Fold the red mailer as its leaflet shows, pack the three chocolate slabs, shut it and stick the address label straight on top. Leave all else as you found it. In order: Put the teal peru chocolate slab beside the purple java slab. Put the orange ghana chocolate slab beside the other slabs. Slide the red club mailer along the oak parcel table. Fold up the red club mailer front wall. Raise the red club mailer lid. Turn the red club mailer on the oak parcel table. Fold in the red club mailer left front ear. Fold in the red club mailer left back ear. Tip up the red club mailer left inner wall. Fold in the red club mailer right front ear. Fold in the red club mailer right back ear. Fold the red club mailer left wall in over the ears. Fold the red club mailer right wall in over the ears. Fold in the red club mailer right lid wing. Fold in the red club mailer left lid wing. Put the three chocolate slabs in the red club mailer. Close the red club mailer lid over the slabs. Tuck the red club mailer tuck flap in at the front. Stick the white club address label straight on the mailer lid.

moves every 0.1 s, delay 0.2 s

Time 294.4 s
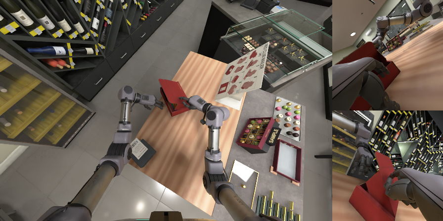C566 R531664330464590523444459572000t533578595i527613620m505540564r489538559l473536554e555652226 L478674331536593500407536503076t515498624i525408626m505407625r489460566l473462560e445638256 E500566

R494513498499501495500i500497502 L477462528500504508500
R494515498500501496500i500496502 L479466526500504507500
R495518497i500495502 L487478516500502505500
R496518497500501498500
R499512498i499495502
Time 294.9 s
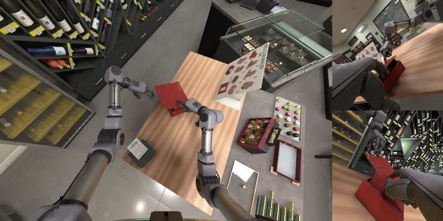C566 R528671328471593524443463573000t533578595i527612621m505540564r489538559l473536554e546653223 L464656343525597498404525509076t515498624i525408626m505407625r489460566l473462560e439625270 E500566

hold
R500501500
L500500500
Ri500496502 L503500500t500502500i500498500m500498500
L520499501502500500500t500506500i501495500m500495500
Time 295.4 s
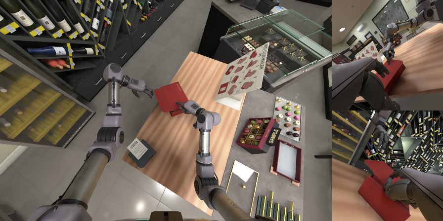C566 R527675328472593524443464574000t533578595i526610621m505540564r489538559l473536554e545653221 L464655344524597498403524509076t515498624i525408626m505407625r489460566l473462560e439623271 E500566

L539499501504500500500t500508500i501492500m500492500
Ri500497501 L547499500504500501500
Ri500496501 L548498501504500501500
L547497502504500501500
Ri500498500 L547498501505499500500
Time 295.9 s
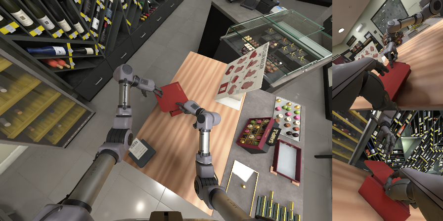C566 R527675328472593524443464574000t533578595i526610622m505540564r489538559l473536554e544653221 L480655344523597503403523510092t515506624i525400626m505400625r489460566l473462560e448625270 E500566

Ri500498500 L537502500504499500500
L525506500
Ri500498500 L513510501501500500500
L504514500501500500500
L500516499
